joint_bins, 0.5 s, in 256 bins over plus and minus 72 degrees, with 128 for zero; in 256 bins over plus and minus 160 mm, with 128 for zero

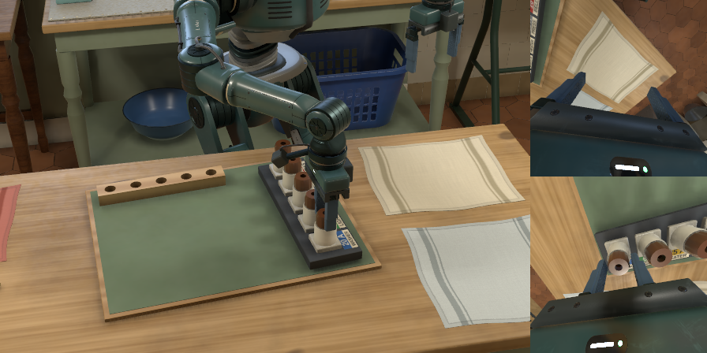R joints 86 34 -84 52 -95 90 127, 609 -319 921, 0 0 -100, -94 34 0, 43. L joints 109 23 -92 87 -73 96 -116, 475 75 1072, 0 0 -100, 0 100 0, 110. Torso joints 372. Base. Camera 1545 -1116 1849, -67 48 -56, 59 81 -2

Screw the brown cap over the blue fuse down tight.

136 131 130 134 130 137 131 159 128 128 128 128 128 128 128 255 128 128 128 128
